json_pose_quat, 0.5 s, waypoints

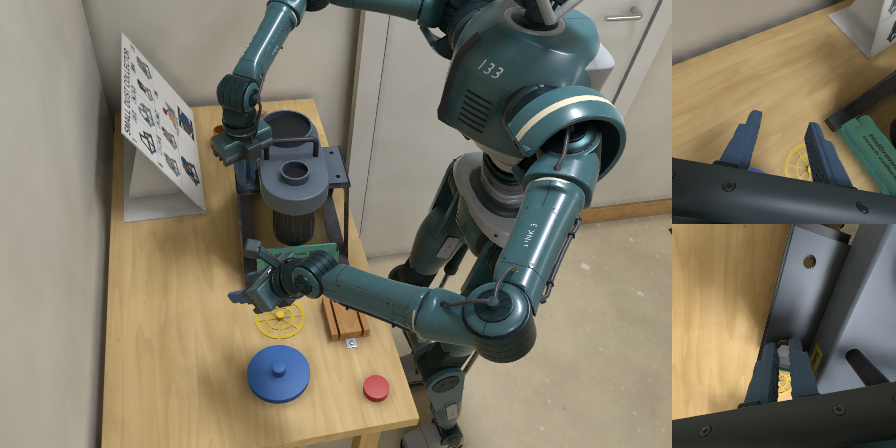R 514 -107 221, -4 -1 -100, -90 -44 4, 12. L 550 153 186, 51 -51 -69, -71 -71 0, 45. Base. Camera 598 860 1084, -20 -67 -72, -97 22 6
{"right": {"position": [0.514, -0.107, 0.221], "rotation": [0.015, 0.850, -0.527, -0.012], "gripper": 0.012}, "left": {"position": [0.550, 0.153, 0.186], "rotation": [0.151, 0.850, -0.351, 0.362], "gripper": 0.045}, "base": [0.000, 0.000, 0.000]}

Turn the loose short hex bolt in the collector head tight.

{"right": {"rotation": [0.015, 0.852, -0.524, -0.012], "gripper": 0.027}}
